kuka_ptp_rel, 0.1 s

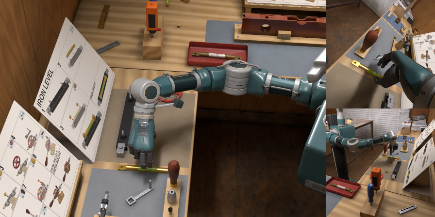R joints 87 -3 -71 53 105 -83 -55, 554 201 64, 0 -1 -100, -34 94 -1, 36, tips 15 22 124, 24 73 126, 6 73 125, -10 41 66, -22 39 60. Torso joints 564. Base. Camera 29 1102 1426, 31 -60 -74, -89 -45 -1

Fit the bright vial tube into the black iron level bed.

PTP_REL {A1 -0.30, A2 0.18, A3 -1.03, A4 0.27, A5 0.47, A6 0.90, A7 -0.30}
GRIP(36.2)
SET_torso({t1 2.3})
